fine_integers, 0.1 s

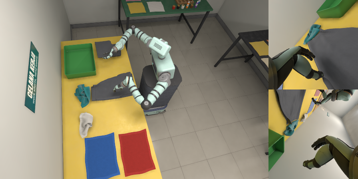R 619 -196 237, 97 -7 -23, 11 98 17, 50, tips 13 8 105, 17 71 105, 3 71 105. L 524 157 102, 0 -1 -100, -100 -4 0, 50, tips 12 -8 104, 17 -71 106, 4 -70 105. Base. Camera 647 948 1532, -17 -47 -87, -98 20 9
61877,-19605,23723,2199,17920,716,4985,1264,812,10469,1738,7052,10494,322,7063,10536,52433,15716,10159,22603,-21743,85,5025,1249,-769,10435,1734,-7075,10578,361,-7035,10535,0,0,0

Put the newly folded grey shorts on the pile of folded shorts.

59950,-10751,25845,-3674,13953,99,4970,1259,817,10469,1741,7036,10494,320,7126,10517,52440,15717,10180,22600,-21741,94,5042,1263,-813,10402,1738,-7069,10580,360,-7032,10536,3,14,-4
